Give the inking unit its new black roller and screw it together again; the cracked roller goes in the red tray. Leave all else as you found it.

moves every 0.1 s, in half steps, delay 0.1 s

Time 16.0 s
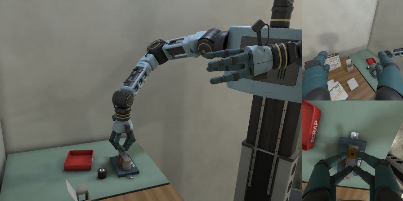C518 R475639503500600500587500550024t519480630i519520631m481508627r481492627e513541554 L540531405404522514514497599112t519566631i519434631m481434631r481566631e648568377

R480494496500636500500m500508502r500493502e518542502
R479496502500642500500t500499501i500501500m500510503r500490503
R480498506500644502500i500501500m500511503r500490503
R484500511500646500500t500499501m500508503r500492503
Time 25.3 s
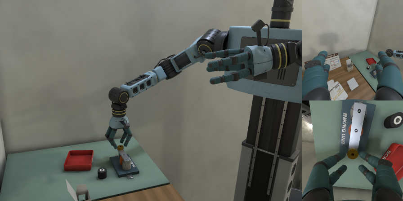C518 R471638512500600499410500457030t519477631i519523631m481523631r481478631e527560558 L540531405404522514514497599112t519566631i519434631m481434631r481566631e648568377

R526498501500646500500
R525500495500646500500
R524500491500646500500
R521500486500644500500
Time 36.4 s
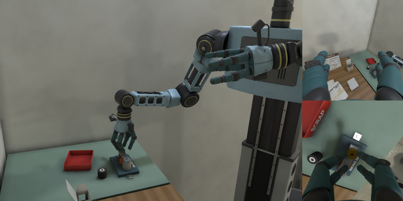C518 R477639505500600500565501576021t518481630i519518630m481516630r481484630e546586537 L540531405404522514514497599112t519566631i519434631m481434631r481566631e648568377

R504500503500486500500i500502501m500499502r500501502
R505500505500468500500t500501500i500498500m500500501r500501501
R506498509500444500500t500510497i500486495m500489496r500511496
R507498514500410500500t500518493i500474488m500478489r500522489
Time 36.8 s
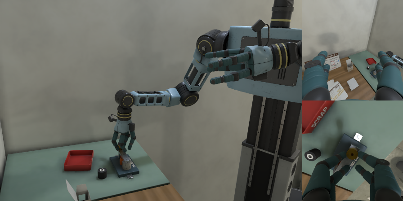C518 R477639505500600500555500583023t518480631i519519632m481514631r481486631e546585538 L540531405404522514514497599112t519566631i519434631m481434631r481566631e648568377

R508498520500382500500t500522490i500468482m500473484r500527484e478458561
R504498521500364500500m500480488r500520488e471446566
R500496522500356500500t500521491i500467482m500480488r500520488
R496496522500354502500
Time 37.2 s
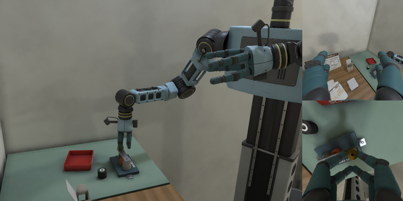C518 R478639508500600500489500599018t519483630i519517631m481505627r481495627e543579547 L540531405404522514514497599112t519566631i519434631m481434631r481566631e648568377

R490496520500354502500
R487496516500356500500
R484496511500356500500
R482496507500354500500
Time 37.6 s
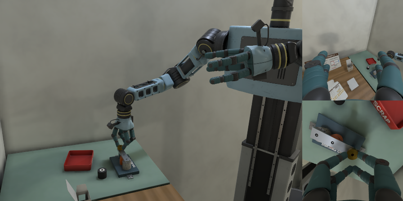C518 R475639512500600500416500555018t518483630i519517631m481505627r481495627e537569555 L540531405404522514514497599112t519566631i519434631m481434631r481566631e648568377

R481496502500354500500
R480496498500354500500e452448507
R481496492500354500500
R484496487500354500500
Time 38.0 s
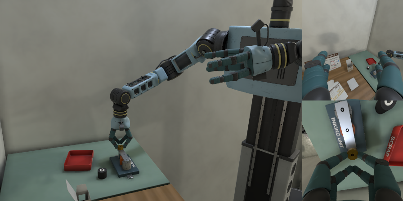C518 R471639512500600500404500471018t518483630i519517631m481505627r481495627e529561558 L540531405404522514514497599112t519566631i519434631m481434631r481566631e648568377

R487496483500354500500
R492496480500354500500
R496496477500354500500
R501496476500356500500
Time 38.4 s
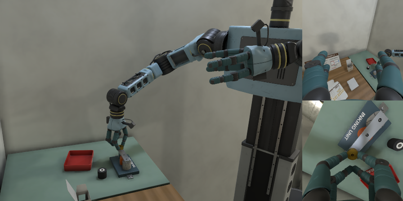C518 R468639510500600500462500408018t518483630i519517631m481505627r481495627e521554557 L540531405404522514514497599112t519566631i519434631m481434631r481566631e648568377

R507496477500356500500
R511496478500354500500
R514496478500354500500
R520498482500354500500
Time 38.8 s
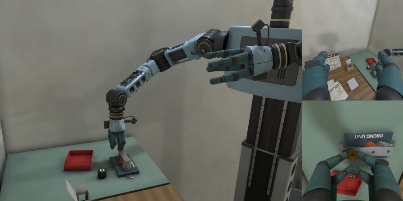C518 R468639505499600500546501411018t518483630i519517631m481505627r481495627e517550555 L540531405404522514514497599112t519566631i519434631m481434631r481566631e648568377

R523498486500356500500
R526498491500356500500
R527496495500354500500
R526496501500354500500
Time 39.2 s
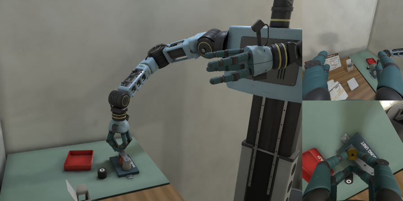C518 R472639503499600500598501479018t518483630i519517631m481505627r481495627e514545554 L540531405404522514514497599112t519566631i519434631m481434631r481566631e648568377

R525496505500358500500
R521496508500380500500
R516498509500406500500
R511498506500444500500
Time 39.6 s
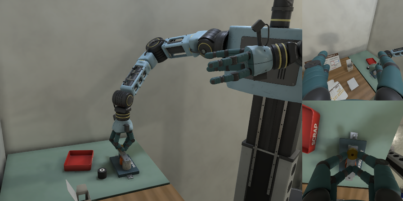C518 R475639504500600500583500556018t518483630i519517631m481505627r481495627e512538554 L540531405404522514514497599112t519566631i519434631m481434631r481566631e648568377

hold
hold
hold
R502498500500500500500
hold
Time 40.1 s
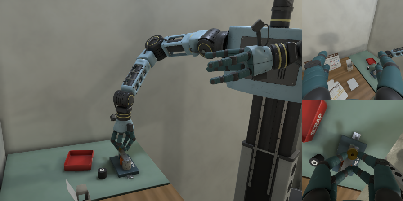C518 R476639504500600500572500569018t518483630i519517631m481505627r481495627e511536553 L540531405404522514514497599112t519566631i519434631m481434631r481566631e648568377

hold
R502488502
R502480502500504500500
R499478506500520500500
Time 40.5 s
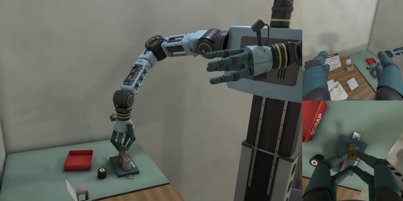C518 R476639504500600500572500569018t518483630i519517631m481505627r481495627e510536553 L540531405404522514514497599112t519566631i519434631m481434631r481566631e648568377

R494482511500538500500
R486486522500562500500
R477492532500582500500
R469494543500602500500
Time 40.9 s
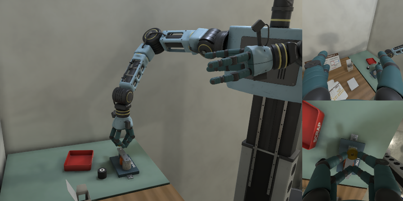C518 R475636506500600500584500554018t518483630i519517631m481505627r481495627e507527550 L540531405404522514514497599112t519566631i519434631m481434631r481566631e648568377

R466498548502612500500
R465502554502618500500
R462510556502620500500
R464524560500620500500
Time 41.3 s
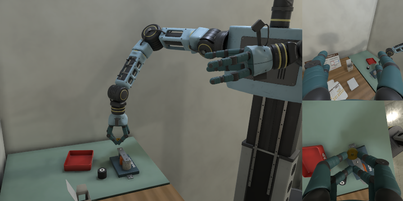C518 R469636514500600500600500492018t518483630i519517631m481505627r481495627e506524549 L540531405404522514514497599112t519566631i519434631m481434631r481566631e648568377

R467538563500618500500
R471552564500612500500
R476562560502602500500
R482564549502584500500
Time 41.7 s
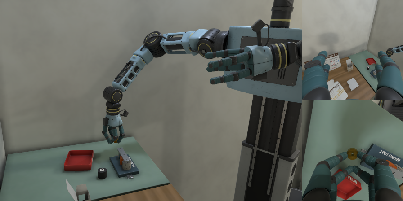C518 R462642524501600500570499429018t518483630i519517631m481505627r481495627e510534553 L540531405404522514514497599112t519566631i519434631m481434631r481566631e648568377

R489560535502562502500
R496548520502536502500
R500534508502518502500
R502516502
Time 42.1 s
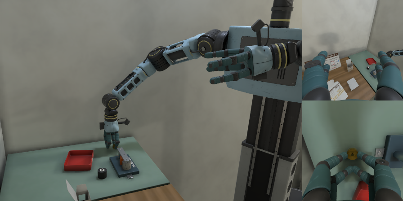C518 R459653532501600500535500406018t518483630i519517631m481505627r481495627e515549553 L540531405404523514514497599112t519566631i519434631m481434631r481566631e648568377

hold
hold
hold
Rt500510497i500482493m500490495r500510495
R502496500t500501500i500501500m500499500r500499500
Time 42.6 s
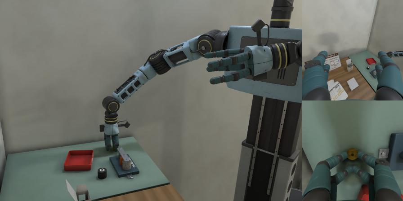C518 R459655532500600500532500405018t518483630i519517631m481505627r481495627e515552552 L540531405404522514514497599112t519566631i519434631m481434631r481566631e648568377

Rt500498500i500502500m500502500r500498500
R502494500t500496500i500504500m500504500r500496500
R504488501t500495500i500503500m500505500r500496500
R504480501t500497500r500497500
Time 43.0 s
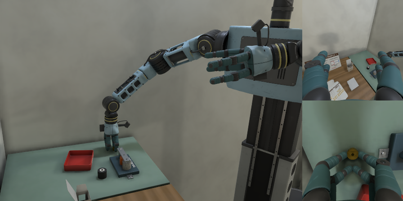C518 R459655532500600500532500405023t518480631i519520631m481507628r481492628e515551552 L540531405404522514514497599112t519566631i519434631m481434631r481566631e648568377

R504474501t500499500m500508502r500492502
R502474498m500510502r500491502
R502482500m500510502r500491502
Rm500507502r500493502
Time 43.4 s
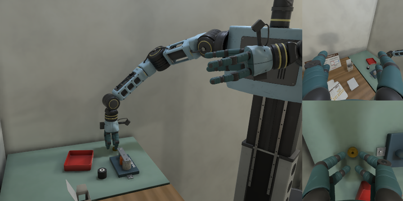C518 R459651532500600501532501405028t518478631i519522631m481514629r481485629e514547553 L540531405404522514514497599112t519566631i519434631m481434631r481566631e648568377

hold
Rm500503501r500497501
hold
R502496498500502500500t500504500i500495499m500496500r500504500
R506486491500510500500
